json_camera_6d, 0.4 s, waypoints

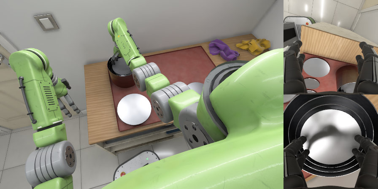R -117 -198 861, 0 49 87, -92 -35 20, 110, tips 18 -63 147, 18 63 146, -18 63 147, -18 -63 146. L -346 27 629, 0 50 87, -50 -75 43, 126, tips 18 74 147, 18 -74 147, -18 -74 147, -18 74 147. Base. Head -30 60. Camera 779, 0 -50 -87
{"right": {"position": [-0.117, -0.198, 0.861], "rotation": [-0.401, 0.799, -0.448, -0.916, -0.350, 0.197], "gripper": 0.110, "thumb": [0.018, -0.063, 0.147], "index": [0.018, 0.063, 0.146], "middle": [-0.018, 0.063, 0.147], "ring": [-0.018, -0.063, 0.146]}, "left": {"position": [-0.346, 0.027, 0.629], "rotation": [-0.868, 0.430, -0.249, -0.497, -0.752, 0.433], "gripper": 0.126, "thumb": [0.018, 0.074, 0.147], "index": [0.018, -0.074, 0.147], "middle": [-0.018, -0.074, 0.147], "ring": [-0.018, 0.074, 0.147]}, "base": [0.000, 0.000, 0.000], "head": [-0.523, 1.048]}

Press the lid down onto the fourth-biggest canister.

{"right": {"position": [-0.115, -0.183, 0.877], "rotation": [-0.401, 0.794, -0.457, -0.916, -0.347, 0.201], "gripper": 0.110, "thumb": [0.019, -0.063, 0.147], "index": [0.018, 0.062, 0.147], "middle": [-0.018, 0.063, 0.147], "ring": [-0.018, -0.062, 0.147]}, "left": {"position": [-0.346, 0.027, 0.630], "rotation": [-0.868, 0.430, -0.249, -0.497, -0.751, 0.434], "gripper": 0.126, "thumb": [0.018, 0.074, 0.147], "index": [0.018, -0.074, 0.147], "middle": [-0.018, -0.074, 0.147], "ring": [-0.018, 0.074, 0.147]}, "base": [0.000, 0.000, 0.000], "head": [-0.523, 1.048]}
